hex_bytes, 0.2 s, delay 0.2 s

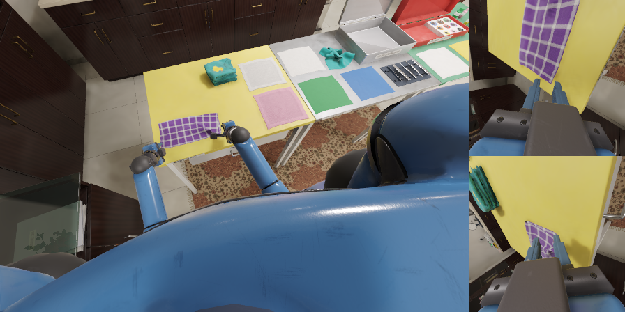R -51 744 491, -32 71 63, 25 70 -67, 28. L -364 751 388, -11 71 69, 26 69 -67, 28. Base. Camera 1625, 0 91 42, 100 0 0

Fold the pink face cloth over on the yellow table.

84D7CE77974E81676CB4F8077B578475C7E3800B45800800800
